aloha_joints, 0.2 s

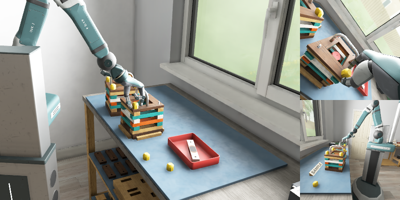R joints 70 12 139 -12 -13, 212 -406 175, -10 -11 -99, 50 -87 5, 21, tips 15 21 125, 15 71 126, 7 44 74. Torso joints 663. Base. Camera -1036 -507 714, 92 3 -38, 4 -100 3
[1.229, 0.208, 2.434, -0.207, -0.222, 0.22, 0.015, 0.021, 0.125, 0.015, 0.071, 0.126, 0.007, 0.044, 0.074, 0.663, 0.000, 0.000, 0.000]

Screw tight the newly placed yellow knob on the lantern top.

[1.193, 0.207, 2.480, -0.319, -0.577, 0.20, 0.015, 0.023, 0.125, 0.015, 0.071, 0.126, 0.007, 0.044, 0.074, 0.663, 0.000, 0.000, 0.000]
